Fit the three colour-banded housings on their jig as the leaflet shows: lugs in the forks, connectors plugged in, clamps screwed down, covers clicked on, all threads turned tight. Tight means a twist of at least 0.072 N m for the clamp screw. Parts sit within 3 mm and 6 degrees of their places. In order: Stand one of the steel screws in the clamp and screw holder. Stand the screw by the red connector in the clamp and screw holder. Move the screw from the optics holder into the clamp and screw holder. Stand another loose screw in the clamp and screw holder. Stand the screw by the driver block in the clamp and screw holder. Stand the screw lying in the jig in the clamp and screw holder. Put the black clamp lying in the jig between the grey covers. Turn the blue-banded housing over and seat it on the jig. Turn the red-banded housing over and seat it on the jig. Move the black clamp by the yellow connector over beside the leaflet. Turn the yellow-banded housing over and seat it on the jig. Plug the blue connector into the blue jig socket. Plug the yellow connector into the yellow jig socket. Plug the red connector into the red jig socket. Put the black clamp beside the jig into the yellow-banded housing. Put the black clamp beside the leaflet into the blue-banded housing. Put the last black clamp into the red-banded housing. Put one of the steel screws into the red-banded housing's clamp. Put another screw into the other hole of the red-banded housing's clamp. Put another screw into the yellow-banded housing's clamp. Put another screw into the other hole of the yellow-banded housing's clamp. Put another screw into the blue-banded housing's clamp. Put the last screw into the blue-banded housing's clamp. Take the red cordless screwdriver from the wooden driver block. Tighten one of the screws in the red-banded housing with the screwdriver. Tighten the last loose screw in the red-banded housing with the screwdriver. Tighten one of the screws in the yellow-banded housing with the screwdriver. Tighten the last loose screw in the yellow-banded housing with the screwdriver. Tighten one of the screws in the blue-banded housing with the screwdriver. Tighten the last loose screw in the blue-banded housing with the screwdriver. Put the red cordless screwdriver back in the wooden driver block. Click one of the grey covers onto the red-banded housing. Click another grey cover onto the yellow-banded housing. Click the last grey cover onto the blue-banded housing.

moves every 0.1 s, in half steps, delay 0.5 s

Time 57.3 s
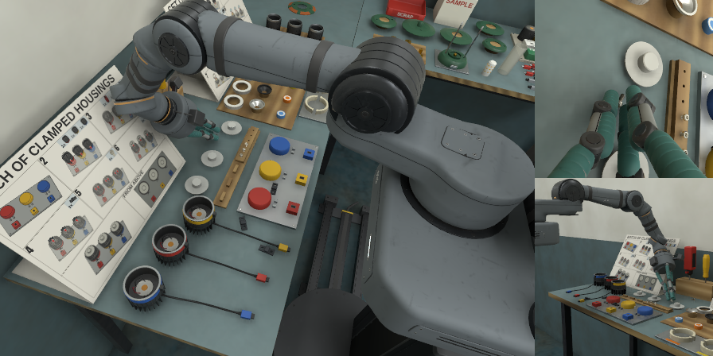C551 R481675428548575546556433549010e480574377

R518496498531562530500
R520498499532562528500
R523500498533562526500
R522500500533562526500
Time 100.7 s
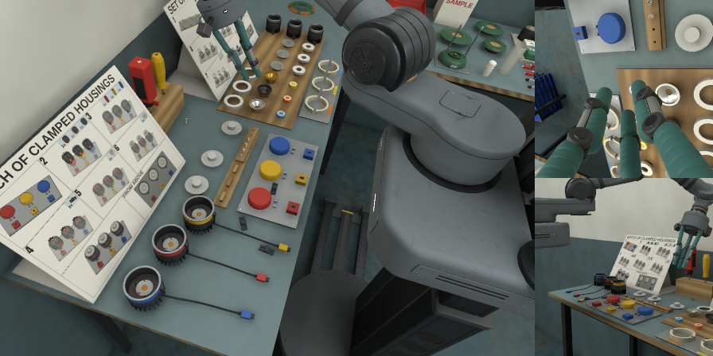C551 R505638446545588487418535455026e507545418

R474536492473416523500
R471536490476416525500
R468536486479416525500
R472532489480418523500
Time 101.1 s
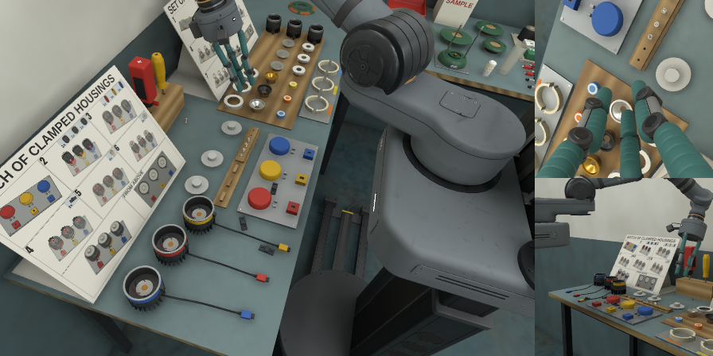C551 R500647444537592490455509411025e506545416

R474530488484422521500e497498493
R475528491487424520500e497498493
R474524488490428519500e497498493
R477522492493432517500
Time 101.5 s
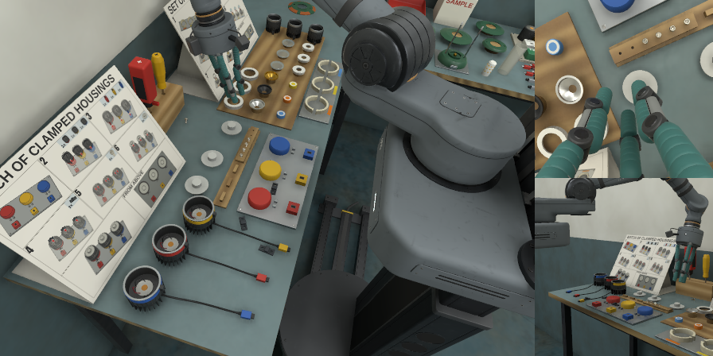C551 R494654443527596493510490401026e506545416

R479520491496436517500
R481516492498442513500
R484512495498450511500
R486512496499456509500
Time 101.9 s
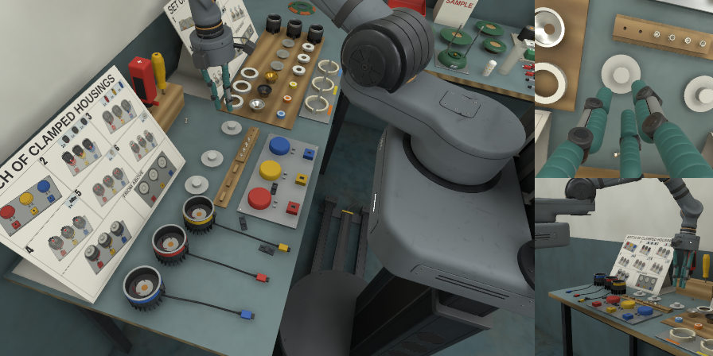C551 R488661440515599495570486430025e505545415

R489510498499462509500
R492506497500470507500
R494504498501478506500
R494504498502486504500
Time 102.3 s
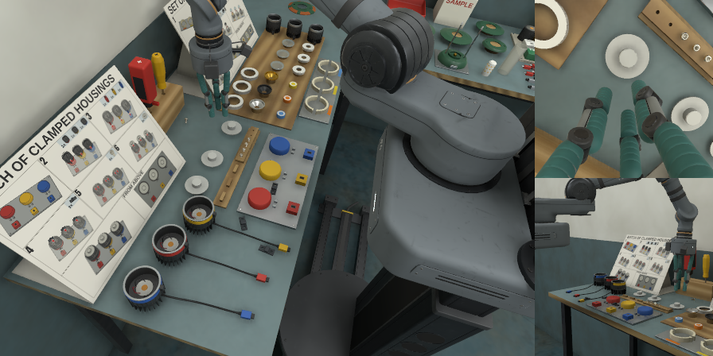C551 R483665438507600498594493467026e504545414

R498502499
R501500498500498500500
R500500500
hold
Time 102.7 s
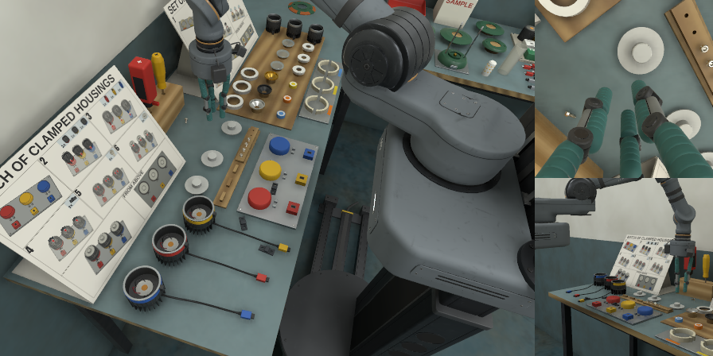C551 R482666438503600499599497489025e505545415

hold
R476508508
R451518516
R431526521
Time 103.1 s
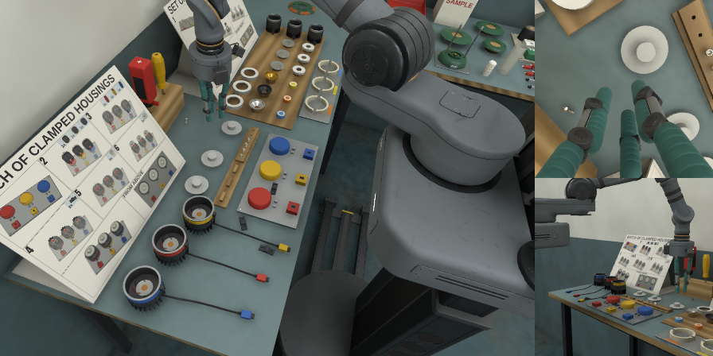C551 R481667438502600500600498494026e504544414

R424528524
R435524522501500503500
R453518517
R475508510
hold
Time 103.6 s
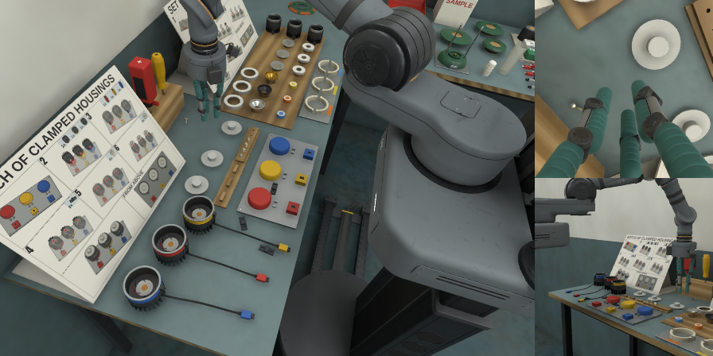C551 R474669440502600500600498494026e501553414

hold
hold
R503512502502490501500
R506524506502480501500
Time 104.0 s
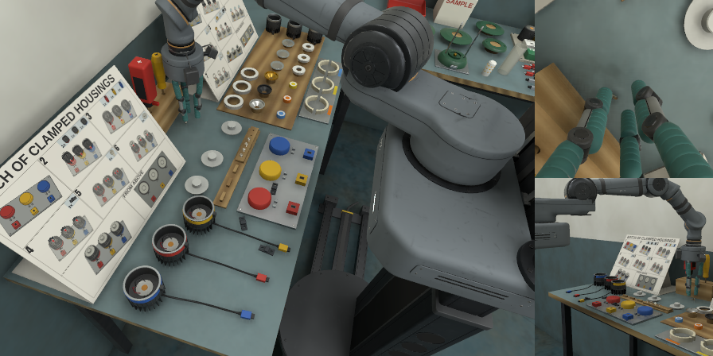C551 R462674444502600500600498494026e498565414

R504524505502484501500
R501518503
R500516500
R500512500
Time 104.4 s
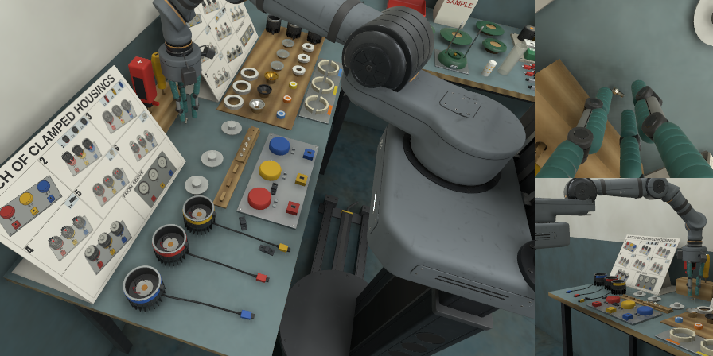C551 R462674444501600500600499494025e498565414

hold
R500502500500500500487
R500502500
R500504500
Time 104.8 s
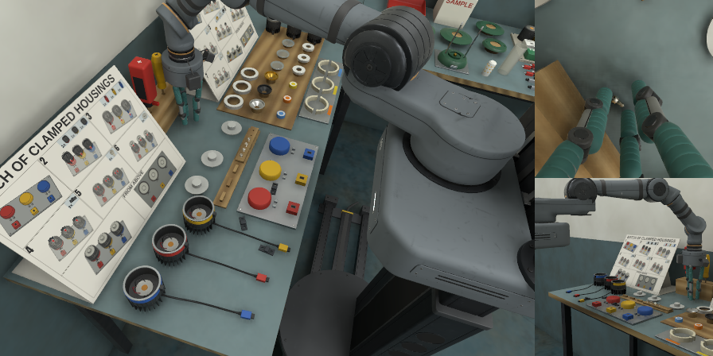C551 R463679445501600501600499504026e498569414

hold
hold
hold
hold
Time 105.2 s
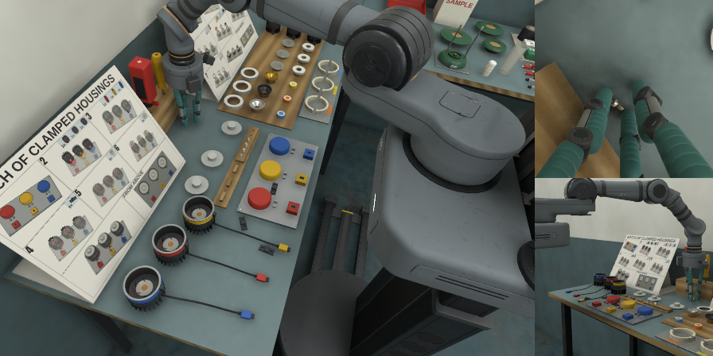C551 R463680445501600501600499504021e498570414

hold
hold
hold
hold
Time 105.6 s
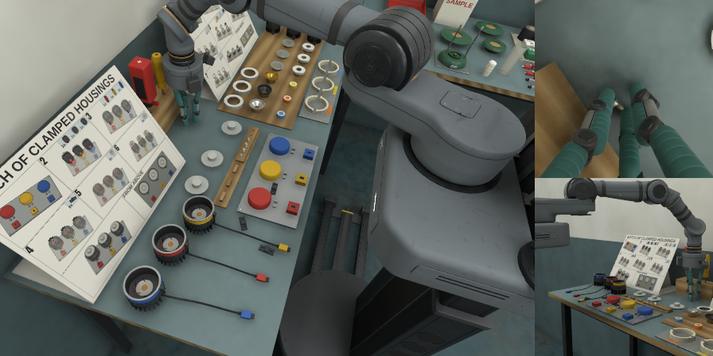C551 R462680445500600501600500504019e498570414

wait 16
R503486499
R504470498500504500500
R514472490500528500500
R525486480498554499500
R529496474498570499500
R532502473498576499500
R535504473500578500500
R535502473500578500500
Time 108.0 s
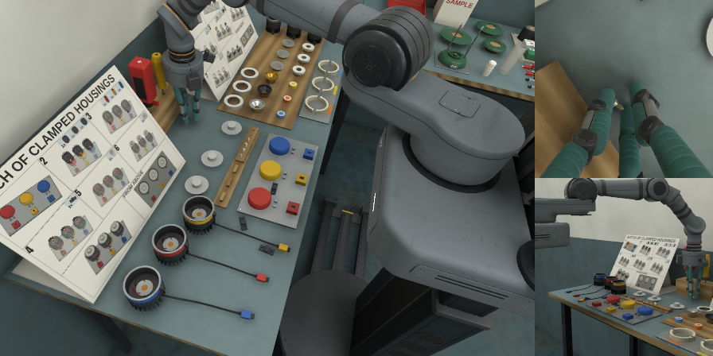C551 R463676445500600501600500500019e498564414

R533502472498578499500e501482484
R533504472498578499500
R530504472499570497500
R526502479499558497500
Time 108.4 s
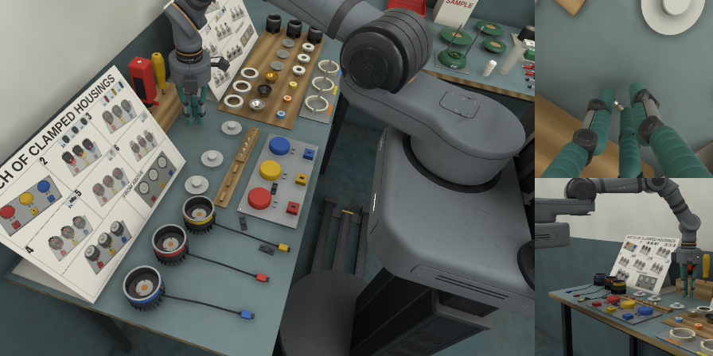C551 R469675440500600500590500456019e498558413

R517500489498536499500
hold
hold
hold
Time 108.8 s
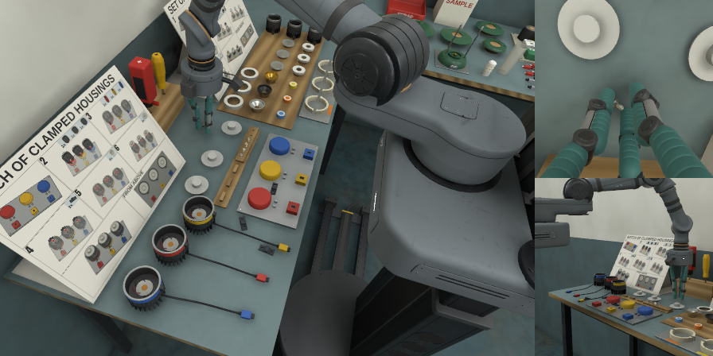C551 R476676434499600500549500413019e499553411

hold
hold
hold
hold
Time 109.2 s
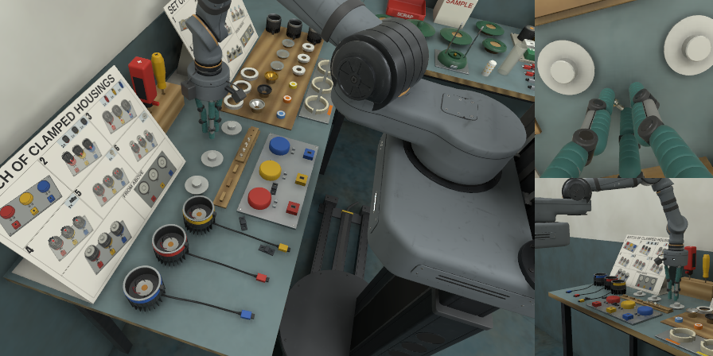C551 R480676431500600499523499403019e500552410

hold
R500502500
R500506500
R500508500
R500508500
R501510498
R501510498
R498510499
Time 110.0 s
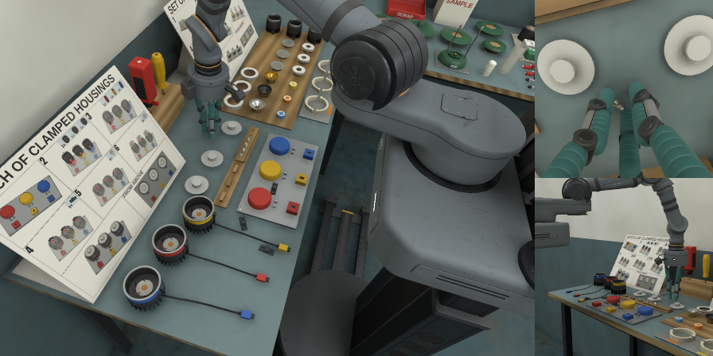C551 R480677431500600499523499403019e500552410

R498506499
R500502500500498500510
R500498500500498500507
hold
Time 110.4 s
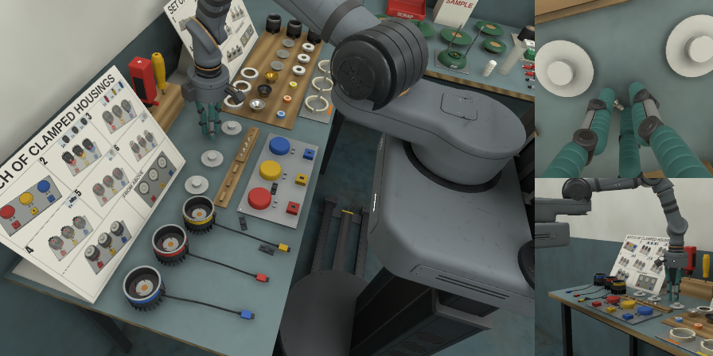C551 R480679431500600499523499403019e499554410

R500500500
hold
hold
hold
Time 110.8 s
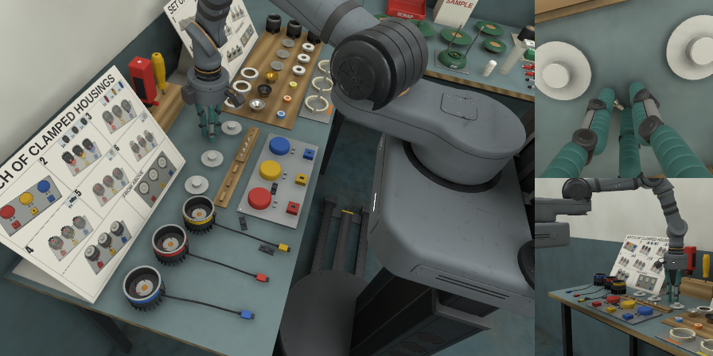C551 R480680431500600499524499403024e499554410

hold
R503482499500502500500
R504468501501506503493
R506474499497526512500
R504488498491546521500
R504496501487558523500
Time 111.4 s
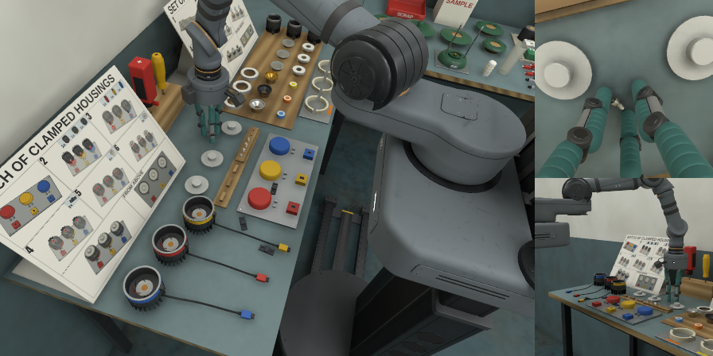C551 R480680431500600499524499403026e499554410

R505498503485562523500
R505496503481562526500
R504496501478562526500
R506496502476560525500
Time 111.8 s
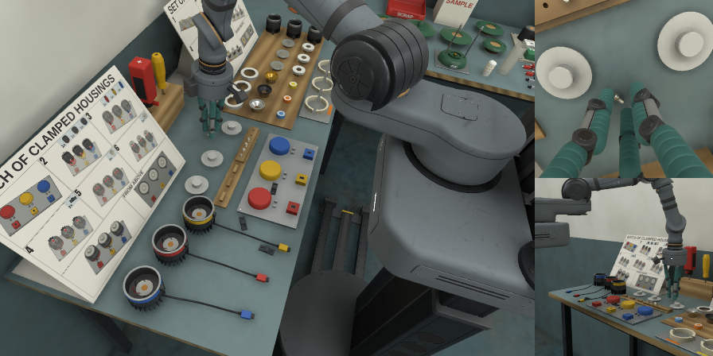C551 R480675430494600498511499401019e502549410

R506496502473558523500
R506496502469558522500
R507496500466556523500
R509496501462554521500
